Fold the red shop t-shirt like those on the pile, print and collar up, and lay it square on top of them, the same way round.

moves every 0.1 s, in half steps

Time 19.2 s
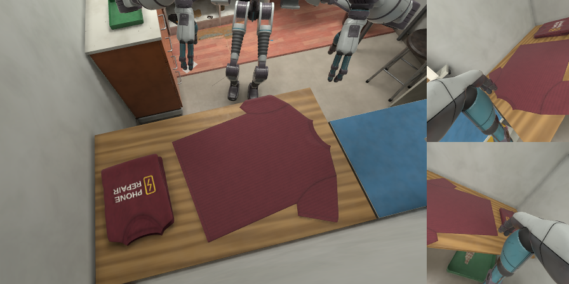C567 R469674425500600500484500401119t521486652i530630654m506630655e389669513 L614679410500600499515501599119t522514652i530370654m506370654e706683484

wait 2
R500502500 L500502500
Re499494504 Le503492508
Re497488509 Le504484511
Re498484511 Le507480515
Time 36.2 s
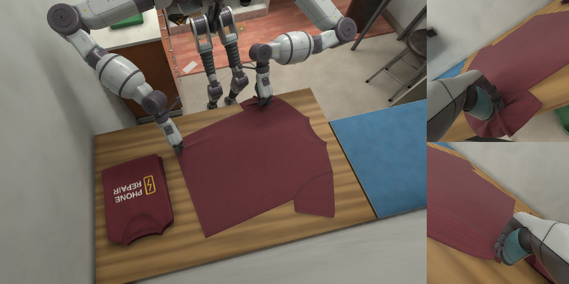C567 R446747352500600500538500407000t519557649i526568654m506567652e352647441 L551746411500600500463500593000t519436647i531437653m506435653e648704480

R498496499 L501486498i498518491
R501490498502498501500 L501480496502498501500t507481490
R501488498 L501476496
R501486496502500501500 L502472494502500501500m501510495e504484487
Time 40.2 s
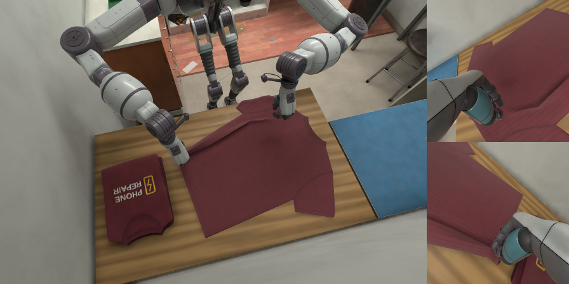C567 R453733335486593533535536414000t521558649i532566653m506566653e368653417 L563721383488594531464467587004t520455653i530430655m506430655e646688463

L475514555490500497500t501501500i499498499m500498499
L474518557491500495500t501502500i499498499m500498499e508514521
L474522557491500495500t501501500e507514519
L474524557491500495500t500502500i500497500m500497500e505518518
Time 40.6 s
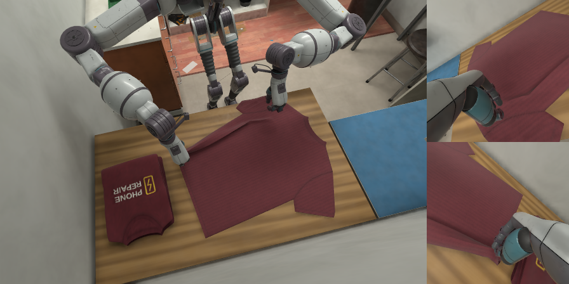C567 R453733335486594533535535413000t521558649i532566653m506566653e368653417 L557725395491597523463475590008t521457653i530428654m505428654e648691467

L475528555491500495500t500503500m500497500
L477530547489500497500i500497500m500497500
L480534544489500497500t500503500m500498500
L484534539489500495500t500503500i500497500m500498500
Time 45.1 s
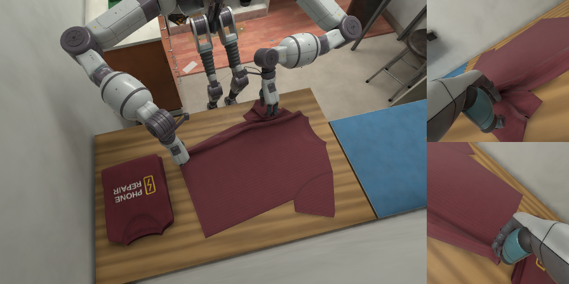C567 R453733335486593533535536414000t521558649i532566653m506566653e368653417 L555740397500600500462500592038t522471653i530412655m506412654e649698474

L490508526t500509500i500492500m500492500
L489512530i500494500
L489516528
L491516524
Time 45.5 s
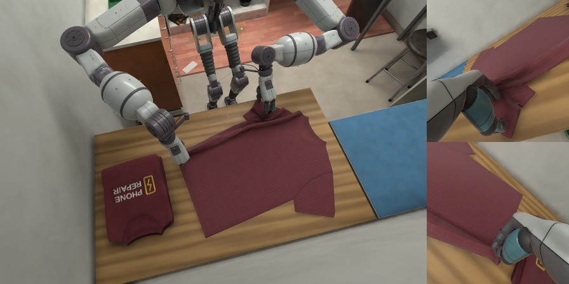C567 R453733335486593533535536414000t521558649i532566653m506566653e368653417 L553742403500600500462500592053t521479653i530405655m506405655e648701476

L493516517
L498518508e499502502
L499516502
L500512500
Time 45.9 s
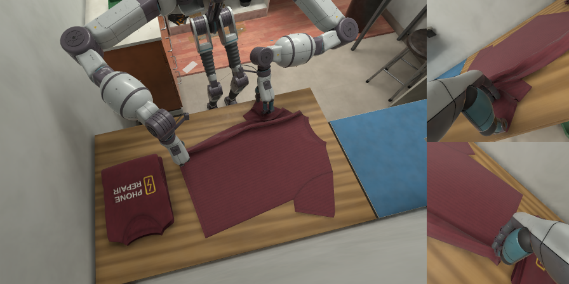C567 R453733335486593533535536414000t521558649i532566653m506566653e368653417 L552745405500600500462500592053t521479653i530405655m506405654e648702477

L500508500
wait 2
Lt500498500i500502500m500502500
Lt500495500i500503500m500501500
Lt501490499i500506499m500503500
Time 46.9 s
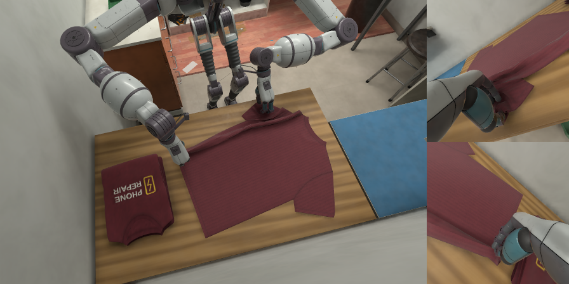C567 R453733335486593533535536414000t521558649i532566653m506566653e368653417 L552746405500600500462500592028t522462650i530416653m506411653e648703477

Lt500499501
Lm500502501
Lt500502501i500500501
L500504500t500501501m500502501
hold
Lt500499500i500501500m500502500
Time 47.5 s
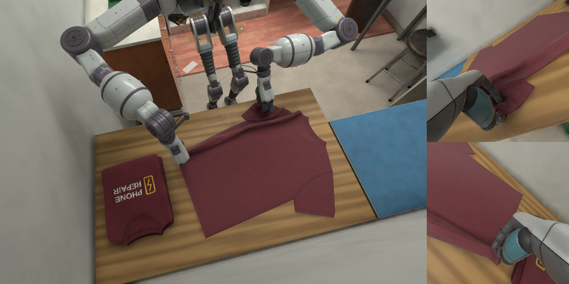C567 R453733335486593533535535413000t521558649i532566653m506566653e368653417 L552746405500600500462500592023t522461652i530419654m506416654e648702477

Lt500497500i500503500m500503500
Lt500496500i500504500
Lt501491498i500507499m500504500
Lt501487496i500509498m500506499
Li500508498
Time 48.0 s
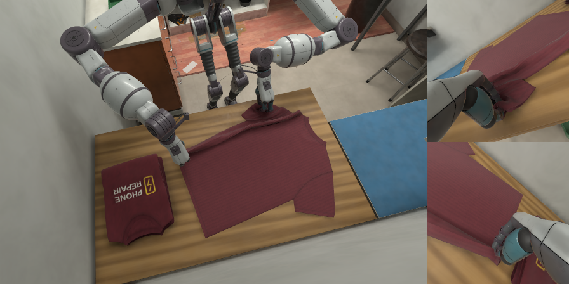C567 R453733335486593533535536414000t521558649i532566653m506566653e368653417 L552746405500600500462500592008t523453650i530426653m506421653e648703477

Lt500491497i500506498m500505499
Lt500494499i500505499
Lt501491498i500507498m500503500
L500504500t501489496i499509497m500504499
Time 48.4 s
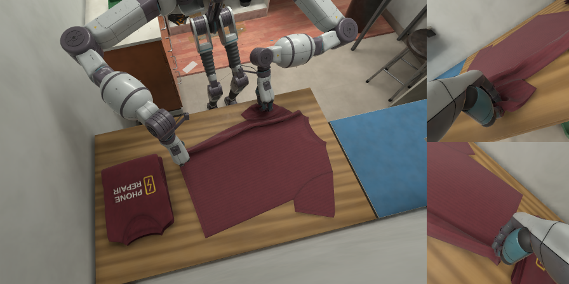C567 R453733335486593533535536414000t521558649i532566653m506566653e368653417 L552746405500600500462500592001t523449650i530428653m506426652e648703477

Lt501486495i499512496m500505499
hold
Lt502482493i500515495m500505499
Lt502479491i500517494m500505498
L502506501t503477490i500519493m500506498
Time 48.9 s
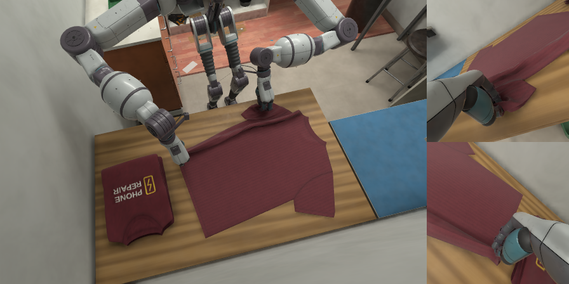C567 R453733335486593533535535413000t521558649i532566653m506566653e368653417 L552746405500600500462500592000t523448650i530428653m506431652e648703477

Lt503475489i499520492m500506498
Lt503474488i499521492m500506498
Li499522491
Lt503473488m501506498
Li499523491
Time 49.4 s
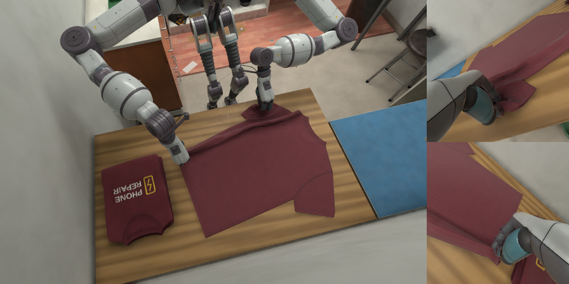C567 R453733335486593533535535413000t521558649i532566653m506566653e368653417 L552746405500600499462500592000t523448650i530428654m506433652e648703477

Lt503472487
Li500524490m500507497
Lt504471487
hold
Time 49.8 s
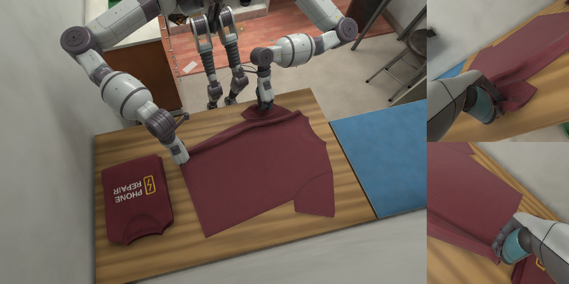C567 R453733335486593533535535414000t521558649i532566653m506566653e368653417 L553746405500600499462501592000t524447651i535430654m506434652e648703477

hold
Lt502472486m501506497
Lt502472486m501507497
L500504500
L500490500504502499500
L502474501506502502500
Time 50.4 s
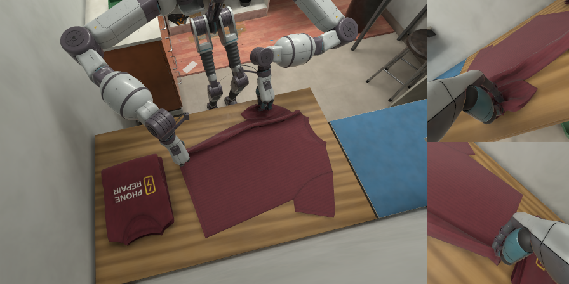C567 R453733335486593533535536414000t521558649i532566653m506566653e368653417 L553745405500600501462499593000t524446651i536430654m506434652e648702477

L502458499506500502500
L505452497508500502500e503474482
L506450495510500503500e504470480
L507448490510500503500e504472480
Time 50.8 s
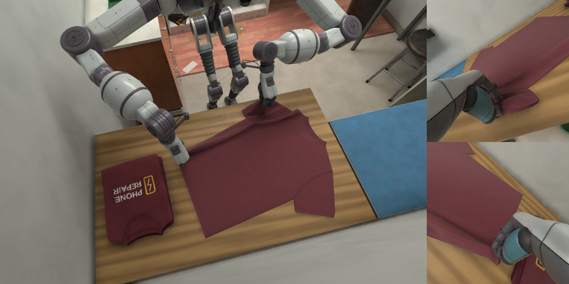C567 R453733335486593533535535413000t521558649i532566653m506566653e368653417 L553735405498600506462494592000t524446651i536430654m506434652e649697474

L506448487510500503500e502474480
L509448484510500503500e502472480
L510450480509500505500e501472482
L513452477509500505500e501472482
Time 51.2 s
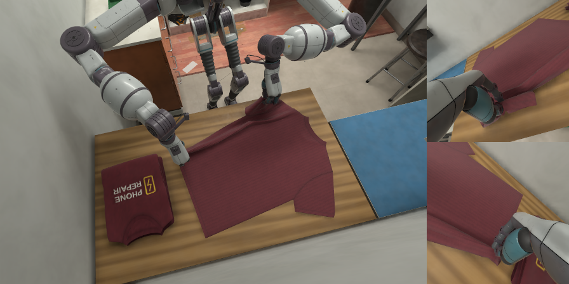C567 R453733335486593533535536414000t521558649i532566653m506566653e368653417 L555724402495599512462487592000t524447651i536430654m506435652e649691470

L514456475511500503500e501470482
L516460469511500503500e506454479
L517464465509500505500e510442480
L517468463509500505500e507454483
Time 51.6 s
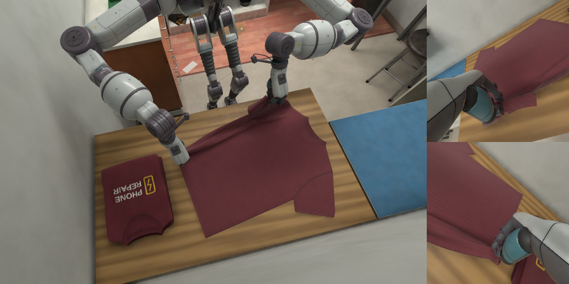C567 R453733335486593533535536414000t521558649i532566653m506566653e368653417 L558715396492598520463478590000t524446651i536431654m506435652e651682465

L518472462509500505500
L518478460510500503500
L521482458510500503500
L519486458507500504500
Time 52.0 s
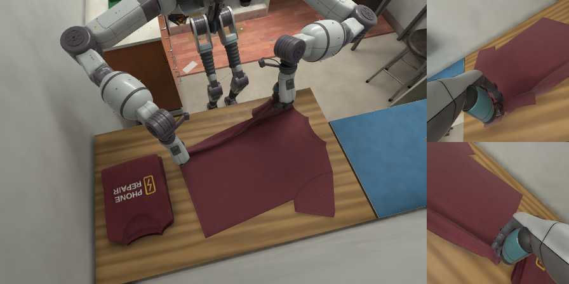C567 R453733335486593533535536413000t521558649i532566653m506566653e368653417 L562710387489596527464471588000t524446651i536431654m506435652e650677462

L519490458505500504500
L518492462506500502500
L517496465506500502500
L512498472504500501500
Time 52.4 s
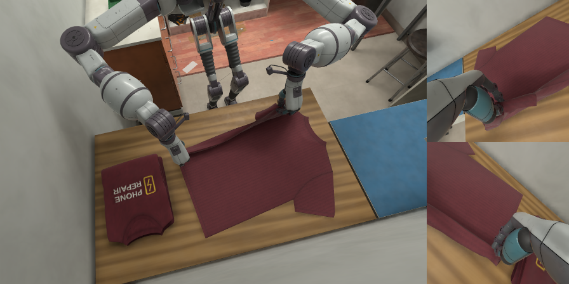C567 R453733335486593533535536413000t521558649i532566653m506566653e368653417 L566708379487594532465465587000t524446651i536431654m506434652e648676459

L507498483
Le501492498
Lt503472486
hold
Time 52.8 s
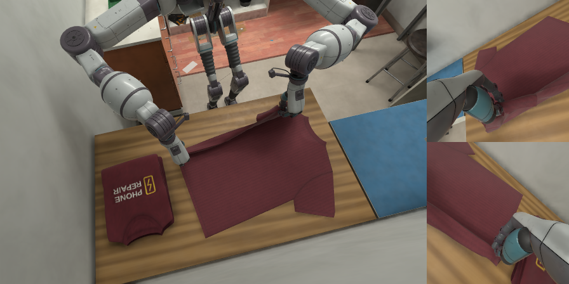C567 R453733335486593533535535413000t521558649i532566653m506566653e368653417 L567708377487594533465465587000t523446651i536431654m506434652e648675458

Li493522491
hold
hold
L499500502t503471486m500508497
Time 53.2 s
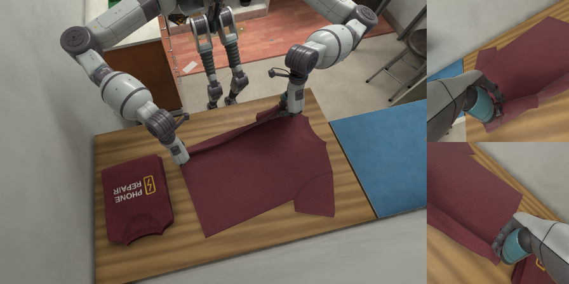C567 R453733335486593533535536414000t521558649i532566653m506566653e368653417 L567708377487594533465465587000t524446651i539434654m506434652e648675458

Li490519491
hold
Li492522490
Lt506471486i498525489
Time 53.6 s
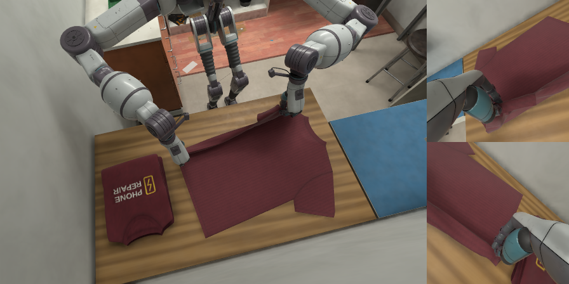C567 R453733335486593533535536414000t521558649i532566653m506566653e368653417 L567708377487594532465465587000t520446651i531430655m505433653e648675458

Lm502510495
hold
Li501526488m502511495
hold
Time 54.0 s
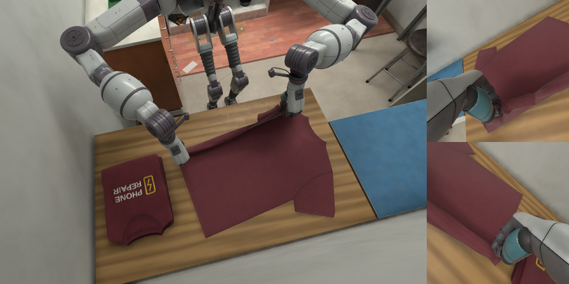C567 R453733335486593533535536414000t521558649i532566653m506566653e368653417 L567708377487594533465465587000t518446651i526429655m505432654e648675458

hold
hold
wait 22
L501500498502500501500
R501500496502500501500 L505504489504500501500
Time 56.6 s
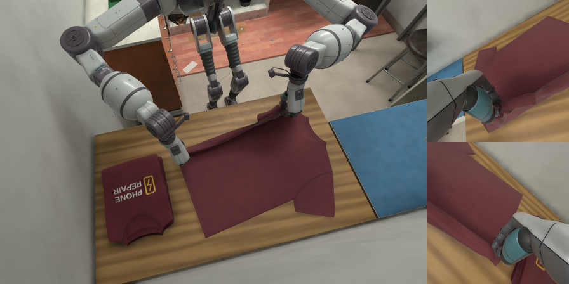C567 R453733335486593533535536414000t521558649i532566653m506566653e368653417 L567708377487593533465464587000t519446651i528430655m506431654e648675458

R503500490506500502500 L509508478504500501500
R504502487508500502500 L512510468505498504500
R505504485508500502500 L513512462507500504500
R508504486508500502500 L516514461508500502500
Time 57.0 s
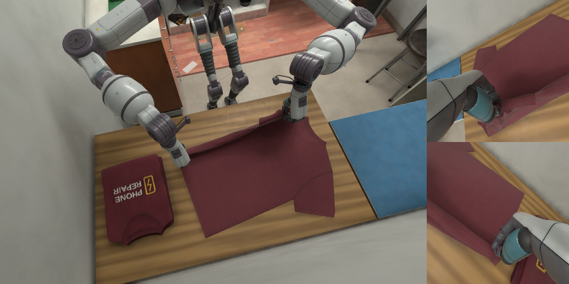C567 R453733333485592537535540415000t521558649i532566653m506566653e371654413 L569710372485592536465461585000t519446651i528430655m506431654e646675456

R507504483507500504500 L518518462508500502500
R507506483507500504500 L517522459508500502500
R507508483507500504500 L517526457508500502500e483498480
R505510483509500505500 L517528457507500504500
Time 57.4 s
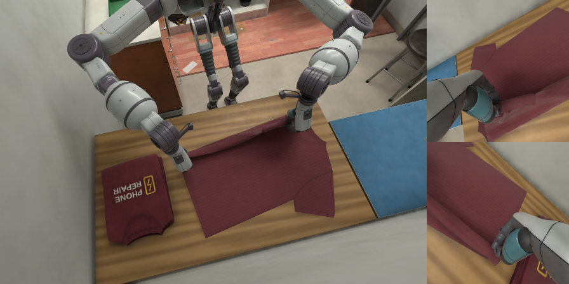C567 R455734330483589542534545417000t521558649i532566653m506566653e376655408 L573714363483589543466454582000t519446651i528430655m506431654e642675451

R507510485509500505500 L517532459507500504500
R507510485508500502500 L516536461506498502500
R506512487506500502500 L515538465506498502500
R503514489505500504500 L513540471506500502500
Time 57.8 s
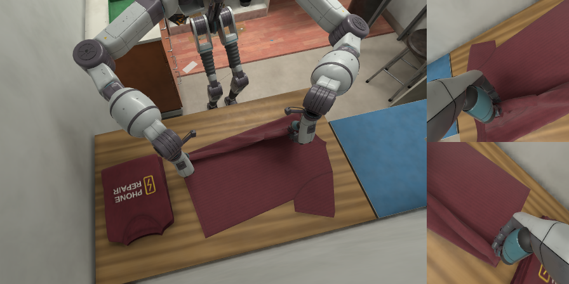C567 R456737327481586548532552421000t521558649i532566653m506566653e381657404 L577722354480585549467448579000t519446651i528430655m506431654e637677447

R503514489505498504500 L511542472506500502500
R503514489505500504500 L509544476504500501500
R504514493506500502500 L508544480501500502500
R504514495504500501500 L507542485502500501500e489510497
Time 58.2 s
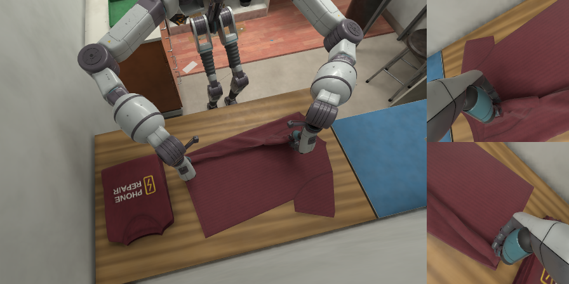C567 R457740325479583552532556423000t521558649i532566653m506566653e385659400 L579731348479583552469444577000t519446651i528430655m506431654e632680444

R501512496 L505540489502500501500e489508495
R501512496502500501500 L502536492e490510497
R501512498 L501536496500500500500
R501510498 L501530496
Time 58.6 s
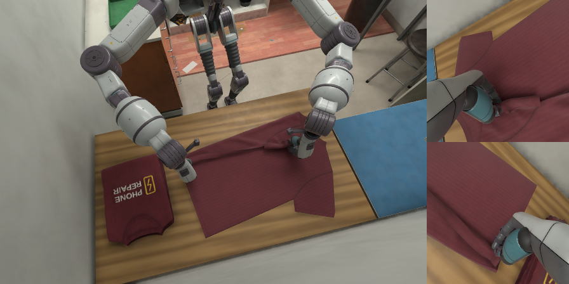C567 R457743324478582553531557424000t521558649i532566653m506566653e387660399 L580739347478582553469443576000t519446651i528430655m506431654e630682444

R500510500 L501526498
L500514500
hold
hold
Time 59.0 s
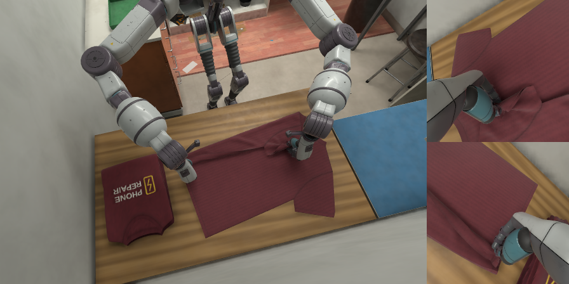C567 R457744324478582553531557424000t521558649i532566653m506566653e387660399 L580743346478582553469443576000t519446651i528430655m506431654e629684444

hold
hold
R498500499
hold
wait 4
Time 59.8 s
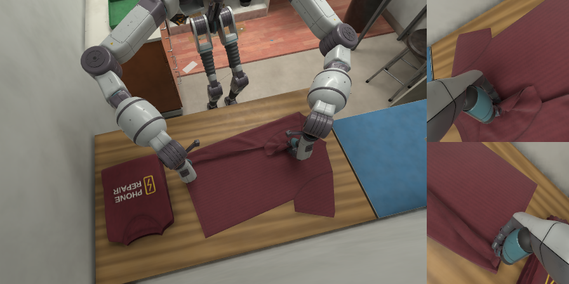C567 R457744324478582553531557424000t521558649i532566653m506566653e387660399 L580743346478582553469443576000t519446651i528430655m506431654e629684444

L498500506
L495500511
L494500513
L494500513
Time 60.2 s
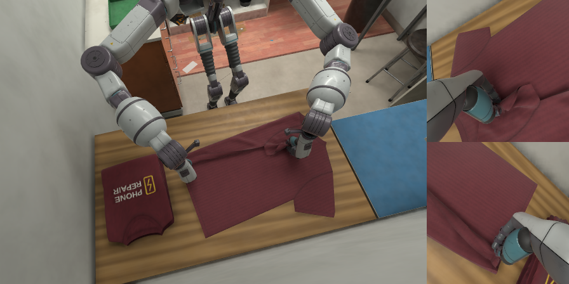C567 R457744324478582553531557424000t521558649i532566653m506566653e387660399 L579743349478582553469443576000t519446651i528430655m506431654e630685445

L497500511
Rt505525488i497480491 L498500508
R500498500494500498500t504516493i498486494m500494497 L499498502494500498500t506479491i501520492m500508496
R501496498487500496500t502501500i498495498m500500499 L501496498487500494500t504494498i501509496m500503498
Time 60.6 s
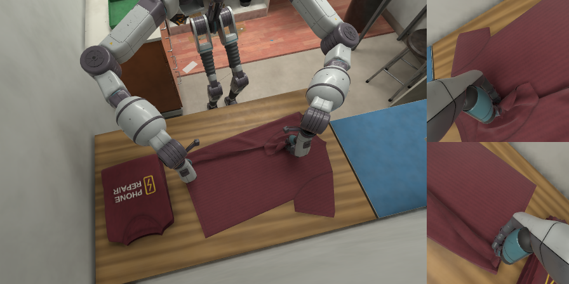C567 R457744324479584550532555422000t521558650i532567654m505566653e386660400 L578743350479584550468446578000t520447651i530430655m506432654e632685446

R501496498483500493500t501486503i499506500m500507501 L501496496485500493500t502509502i501498499m500496500
R502496499483500493500t501488504i498503501m500504502 L501496496485500495500t501508502i499500499m500498500
R501496496483500493500t501487503i499506501m500507502 L501496496483500495500t502511502i499497500m500495501
R502496494483500493500t500494501i499503500m500502500 L502496499483500493500m500498500
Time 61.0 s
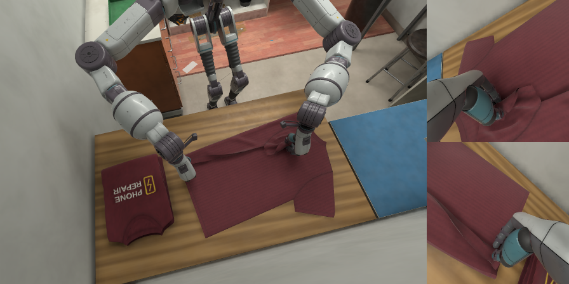C567 R458743323483590539534543416007t521544653i530572655m506572655e381659404 L579742348484590539466457584008t522456653i529428654m506428655e635686450

R501496496485500493500t500494500i500505500m500505500 L501498498485500493500t500506500i500495500m500495500e517496513
R502496499485500493500t500492500i500508500m500507500 L501498498485500493500t500506500i500493500m500493500
Rt500490500i500510500m500510500 Lt500508500i500491500m500490500
R500500500497500497500t500492500i500508500m500508500 L501500498496500499500t500508500i500491500m500492500
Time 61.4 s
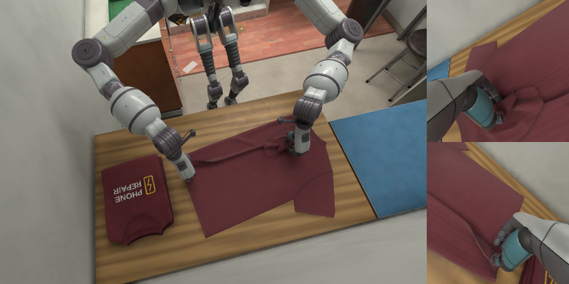C567 R458742322487594532536534413026t521535653i530581654m506581654e377659407 L579742348487594532464466587025t522465653i529420654m506419654e638685452

R502502492493500496500 L503502490492500498500
R507502485487500494500 L505504483487500496500
R508502481483500493500 L509502478483500495500
R508502480480500492500 L509502476480500492500
